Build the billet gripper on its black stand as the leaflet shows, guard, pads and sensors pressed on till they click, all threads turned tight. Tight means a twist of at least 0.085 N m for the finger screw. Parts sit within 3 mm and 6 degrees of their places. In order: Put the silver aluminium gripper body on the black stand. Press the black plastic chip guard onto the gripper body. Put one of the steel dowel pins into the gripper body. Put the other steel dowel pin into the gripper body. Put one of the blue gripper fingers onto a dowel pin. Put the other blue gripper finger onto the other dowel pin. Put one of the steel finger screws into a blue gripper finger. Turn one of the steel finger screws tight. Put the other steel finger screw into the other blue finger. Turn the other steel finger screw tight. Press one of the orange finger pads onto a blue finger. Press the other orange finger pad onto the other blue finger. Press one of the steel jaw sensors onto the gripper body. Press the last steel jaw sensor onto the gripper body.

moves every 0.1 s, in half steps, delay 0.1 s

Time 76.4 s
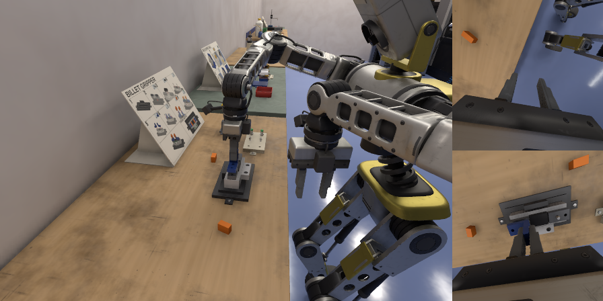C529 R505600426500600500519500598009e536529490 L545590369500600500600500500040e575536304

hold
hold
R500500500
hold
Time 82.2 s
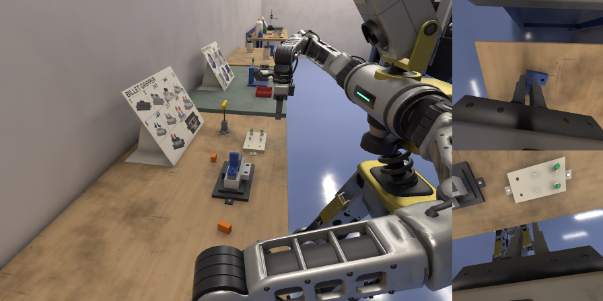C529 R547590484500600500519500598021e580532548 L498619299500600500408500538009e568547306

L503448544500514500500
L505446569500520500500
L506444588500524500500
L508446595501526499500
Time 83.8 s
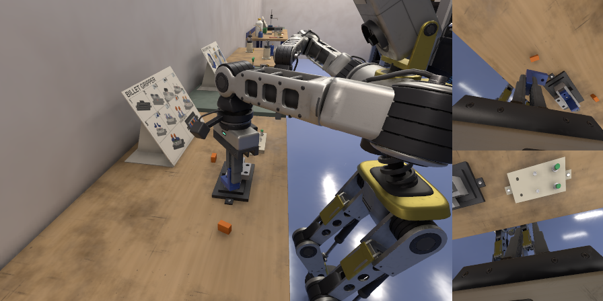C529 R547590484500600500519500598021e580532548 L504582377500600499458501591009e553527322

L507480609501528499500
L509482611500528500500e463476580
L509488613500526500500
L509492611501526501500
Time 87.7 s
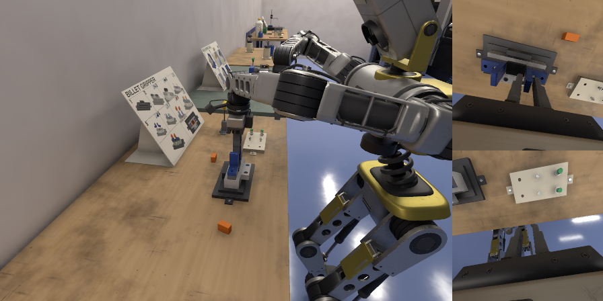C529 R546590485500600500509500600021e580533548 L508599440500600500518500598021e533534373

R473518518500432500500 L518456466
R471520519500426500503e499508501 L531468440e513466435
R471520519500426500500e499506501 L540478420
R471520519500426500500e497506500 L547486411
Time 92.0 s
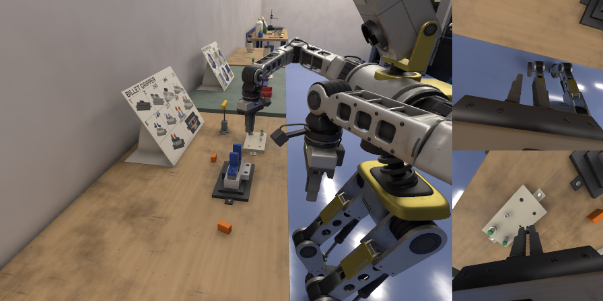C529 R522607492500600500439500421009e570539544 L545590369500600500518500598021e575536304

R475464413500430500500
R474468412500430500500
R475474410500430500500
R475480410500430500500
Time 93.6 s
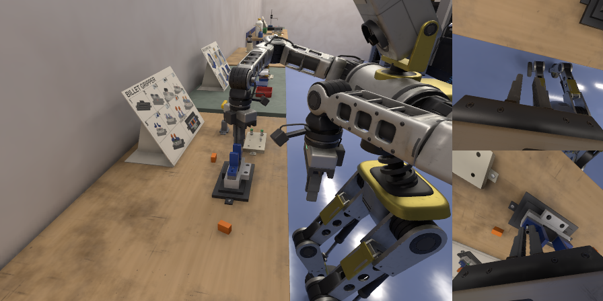C529 R509600448499600500557500418009e541534512 L545590369500600500518500598021e575536304

R501502501
R501504501
R500504500
R500506500
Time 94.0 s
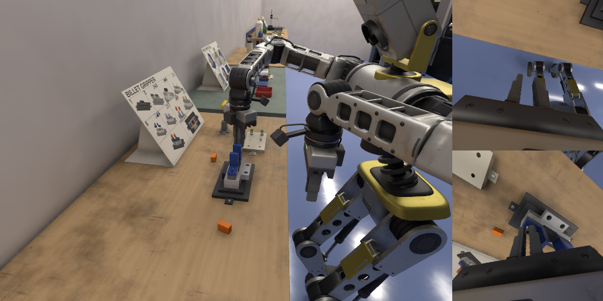C529 R509600448500600500557500418009e541534512 L545590369500600500518500598021e575536304

R500510500
R500512500
hold
R500502500
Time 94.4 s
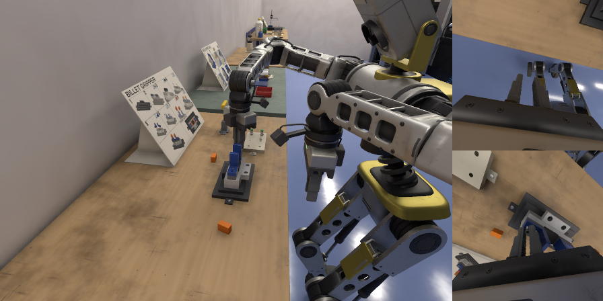C529 R509602448500600500556500417009e541535512 L545590369500600500518500598021e575536304

hold
hold
R500504500
R500510500
R500512500
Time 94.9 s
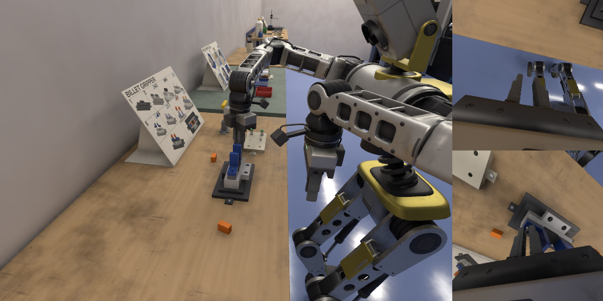C529 R509603448500600500556500417009e541535512 L545590369500600500518500598021e575536304

R500510500
R501506501
hold
hold
R500502500501544499500
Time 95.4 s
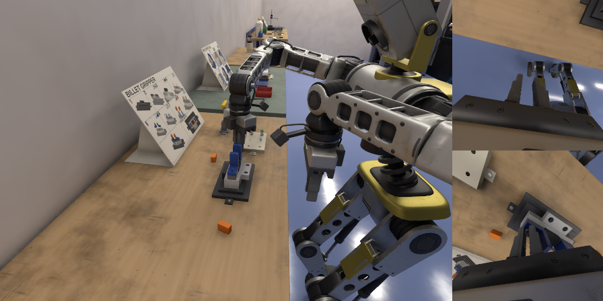C529 R509604448500600500557500418009e541536512 L545590369500600500518500598021e575536304

R500502500501588499500
R500502500500606500500e502486496
R500502500500606500500
R500502500500606500500
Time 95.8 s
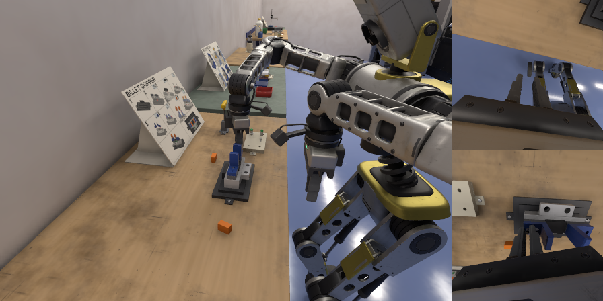C529 R509604448500600500499500400009e541535511 L545590369500600500518500598021e575536304

R500502500500606500500e502488496
R500502500500606500500
R500502500500606500500
R501502501500606500500e503486497
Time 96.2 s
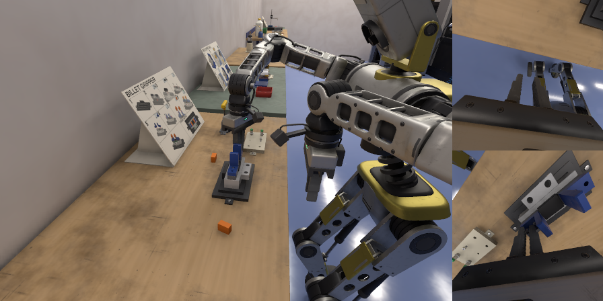C529 R509604448500600500429500430009e541532510 L545590369500600500518500598021e575536304

R501502501500606500500
R501502501500606500500
R501502501500608500500e502484490
R501502501500608500500
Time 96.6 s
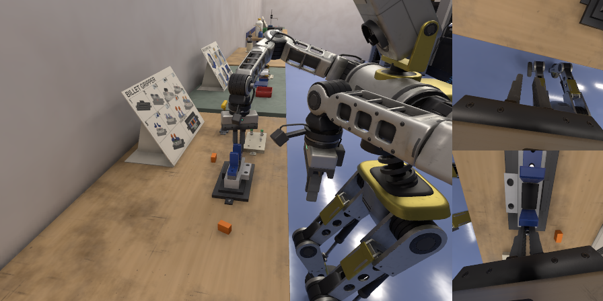C529 R509604448500600500400500500009e542529510 L545590369500600500518500598021e575536304

R501502501500606500500
R501502501501606499500
R501502501501606499500e503480489
R501502501500606500500
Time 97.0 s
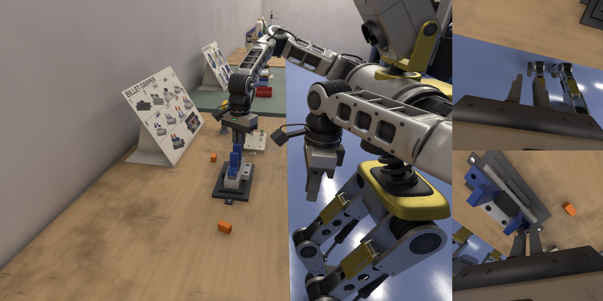C529 R509604448500600500430500571009e542526508 L545590369500600500518500598021e575536304

R501502501500606500500
R501502501501606499500
R501502501501606499500e503478483
R501502501500606500500
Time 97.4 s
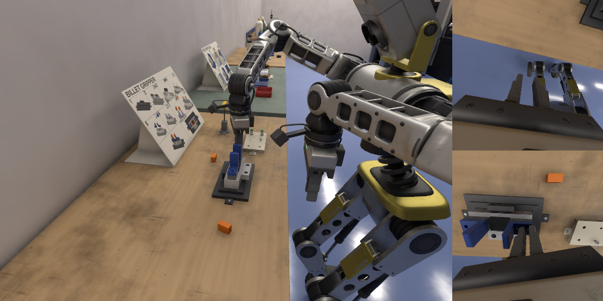C529 R509604448500600500501500600009e543522506 L545590369500600500518500598021e575536304

R501502501500606500500
R501502501501608499500e500496494
R501502501501608499500
R501502501500606500500e500502500
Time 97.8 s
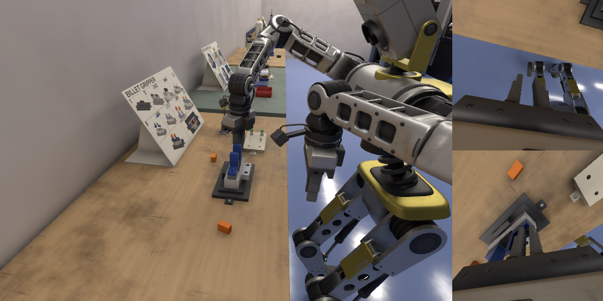C529 R509604448500600500572500570009e544518503 L545590369500600500518500598021e575536304

R501502501500606500500
R501502501499606499500
R500502500501598499500
R500502500501562499500
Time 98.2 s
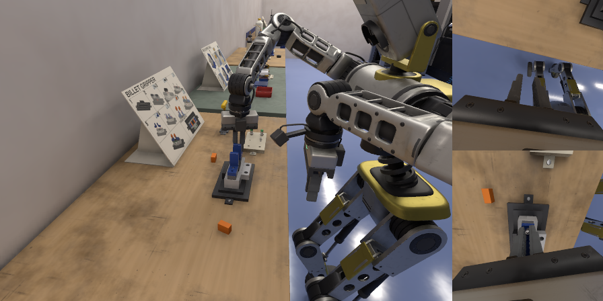C529 R509604448500600500600500499009e545517502 L545590369500600500518500598021e575536304

R500502500500524500500
hold
hold
R500502500500498500510
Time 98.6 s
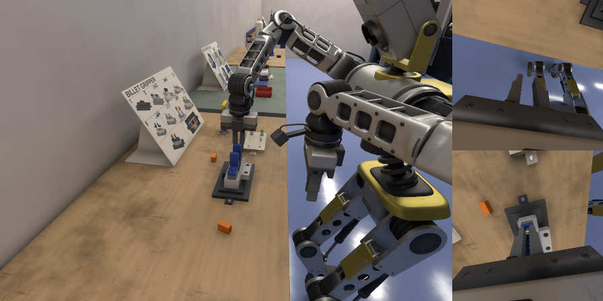C529 R509604448500600500598500480009e545515501 L545590369500600500518500598021e575536304

R500502500500498500508
hold
R500500500
R500500500500492500500
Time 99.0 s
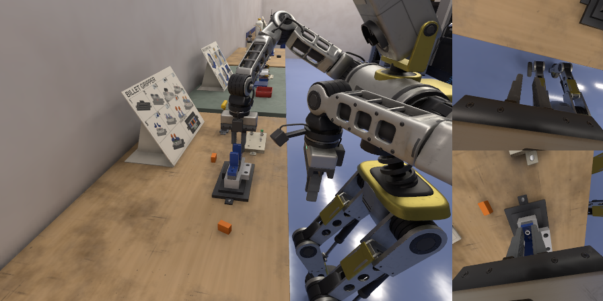C529 R509605448500600500598500481017e545515501 L545590369500600500518500598021e575536304

R500500500500454500500
R500500500500414500500
R500500500500394500500
R500498500500390500500
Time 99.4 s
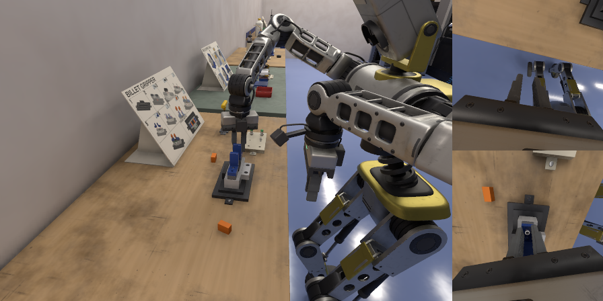C529 R509605448500600500597500523017e544517502 L545590369500600500518500598021e575536304

R500498500500390500500
R500500500500390500500
R500500500500390500500
R500500500500390500500
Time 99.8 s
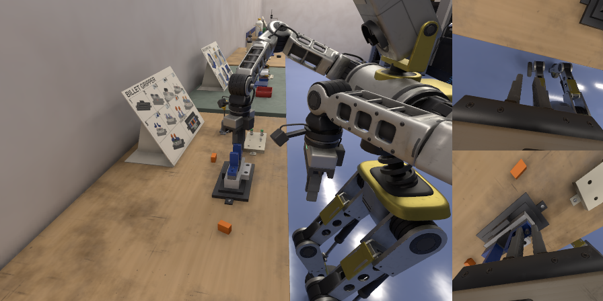C529 R509605448500600500550500586017e543523506 L545590369500600500518500598021e575536304

R499500499500390500500e497516508
R499500499500388500500
R500500500500388500500
R499500501500390500500
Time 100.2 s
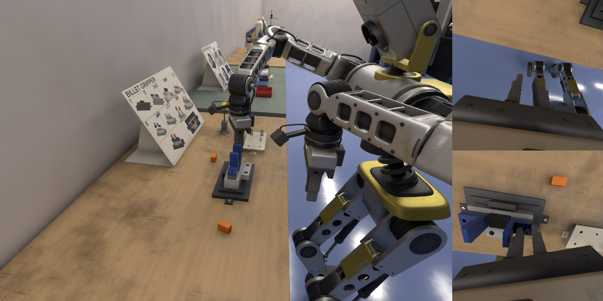C529 R509605448500600500471500596017e542527508 L545590369500600500518500598021e575536304

R500500500499390499500e497512506
R500500500500390500500
R500500500500390500500
R500500500500390500500
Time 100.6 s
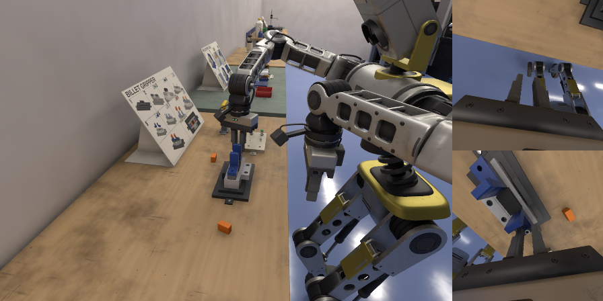C529 R509604448500600500410500545017e541530510 L545590369500600500518500598021e575536304

R500500500500388500500
R500500500500388500500e500512506
R500500500500390500500
R500500500500390500500
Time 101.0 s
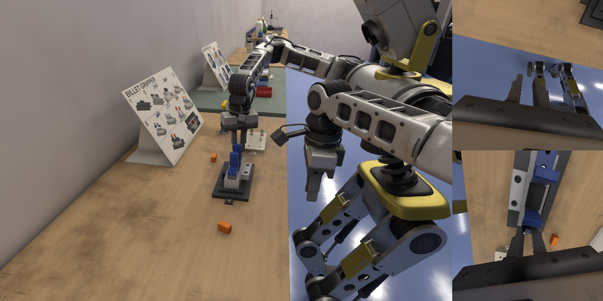C529 R509604448500600500406500465017e541533511 L545590369500600500518500598021e575536304

R500500500500390500500e499508501
R500500500500390500500
R500500500500390500500
R500500500500388500500
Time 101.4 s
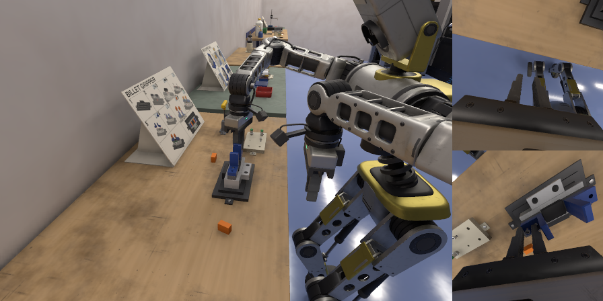C529 R509604448500600500461500408017e541535512 L545590369500600500518500598021e575536304

R500500500500388500500
R500498500500390500500e499504499
R500500500500390500500
R499500499500396500484
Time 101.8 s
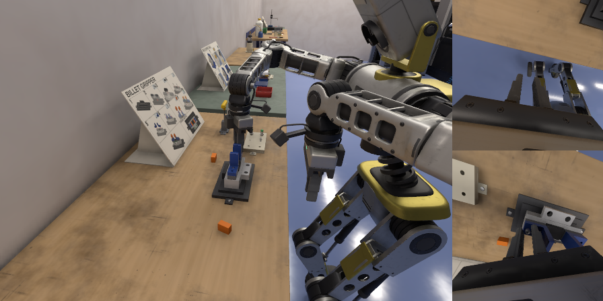C529 R509604448500600500541500409017e541538513 L545590369500600500518500598021e575536304

R500500500501434499500
hold
hold
R500500500500508500500
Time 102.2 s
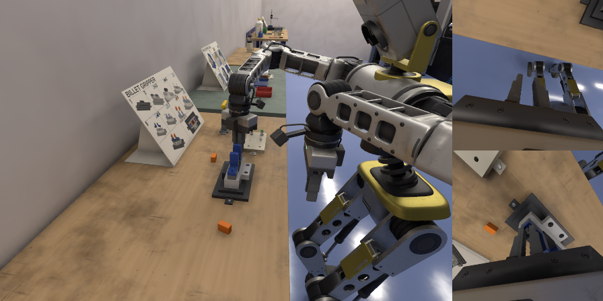C529 R509604448500600500573500432009e540539512 L545590369500600500518500598021e575536304

R500500500500546500500
R500500500500588500500e501488499
R500500500500610500500
R500500500501614501500
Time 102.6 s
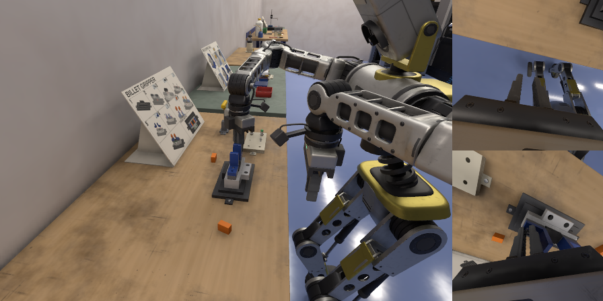C529 R509604448500600500537500407009e540538512 L545590369500600500518500598021e575536304

R500500500500614500500
R500500500500612500500e502484496
R500500500500612500500
R500500500500614500500
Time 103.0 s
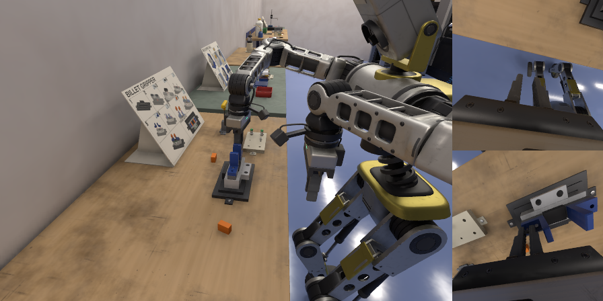C529 R509604448500600500456500410009e541536512 L545590369500600500518500598021e575536304

R500500500500614500500
R500500500500614500500
R500500500500614500500e502484493
R500500500500612500500
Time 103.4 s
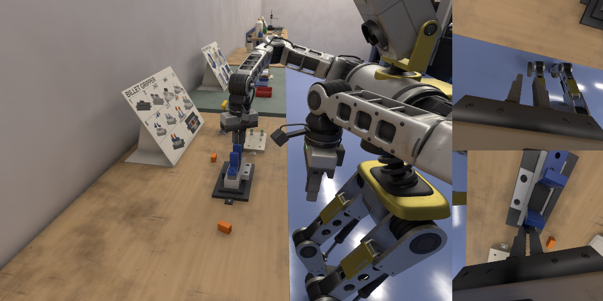C529 R509604448500600500404500473009e541534511 L545590369500600500518500598021e575536304

R500500500500612500500
R500500500500614500500
R500500500500614500500e503482494
R500500500501614499500
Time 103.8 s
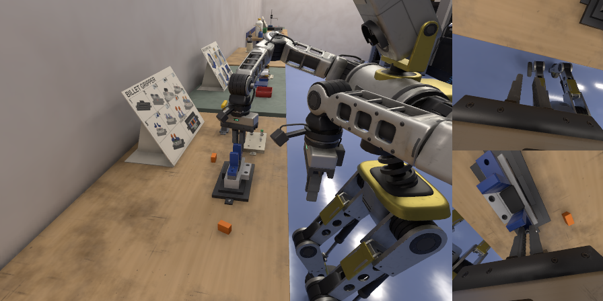C529 R509604448500600500415500553009e541531510 L545590369500600500518500598021e575536304

R500500500501614499500
R500500500500612500500
R500500500500612500500e503480489
R500500500500614500500
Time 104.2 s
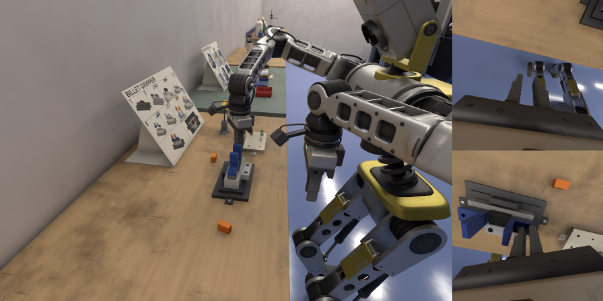C529 R509604448500600500482500598009e542528509 L545590369500600500518500598021e575536304

R500500500500614500500
R500500500500614500500
R499500501500614500500
R499500501500612500500e506474483
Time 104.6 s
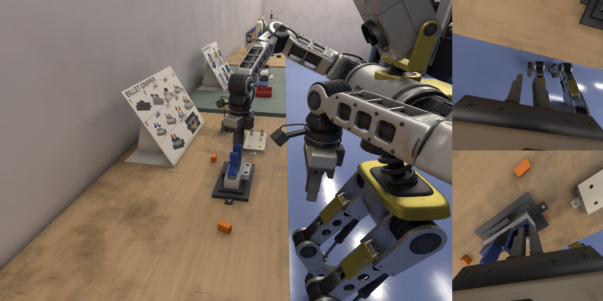C529 R509604448500600500562500578009e543523507 L545590369500600500518500598021e575536304

R499500501500612500500
R500500500501614499500
R500500500501614499500
R500500500500606500500
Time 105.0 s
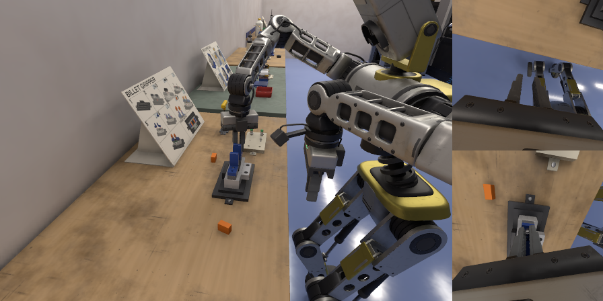C529 R509605448500600500600500507009e544518503 L545590369500600500518500598021e575536304

R500500500500566500500
R500500500500524500500
hold
hold
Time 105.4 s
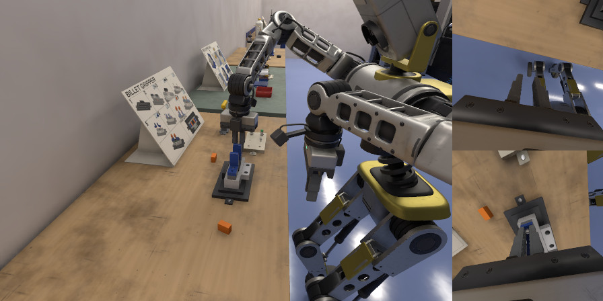C529 R509605448500600500594500467009e545515501 L545590369500600500518500598021e575536304

R500500500500500500510
R500500500500500500508
hold
hold
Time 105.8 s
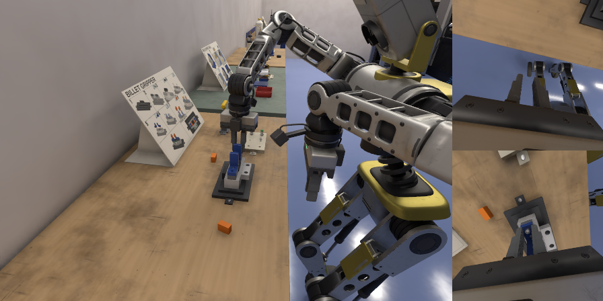C529 R509605448500600500594500467017e545515501 L545590369500600500518500598021e575536304

R500500500500492500500
R500500500500454500500
R499500501500412500500
R500500500500392500500
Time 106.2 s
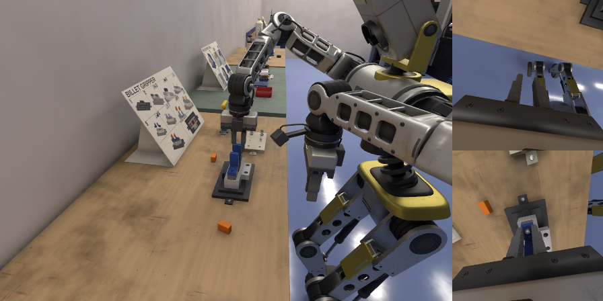C529 R509604448500600500599500489017e545516502 L545590369500600500518500598021e575536304

R500500500500388500500
R500500500500386500500
R500500500500386500500e495518513
R500500500500386500500
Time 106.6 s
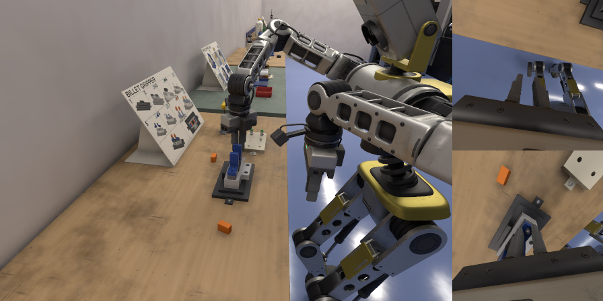C529 R509604448500600500575500566017e543522505 L545590369500600500518500598021e575536304

R500500500500386500500
R500500500499388501500
R500500500499388501500
R500500500500386500500e497514506
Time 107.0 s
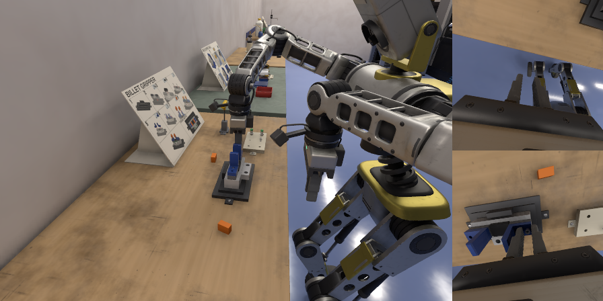C529 R509604448500600500501500600017e542526508 L545590369500600500518500598021e575536304

R500500500500386500500
R500500500500388500500
R500502500500388500500
R500500500500386500500
